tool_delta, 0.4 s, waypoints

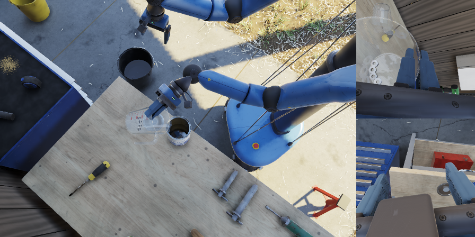R -101 977 688, -9 99 -4, 93 7 -37, 94. L -111 973 333, -73 26 -64, -50 -84 22, 10. Camera 1222, 0 95 31, 100 0 0

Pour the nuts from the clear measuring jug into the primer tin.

R500500500 L519488477479505479490
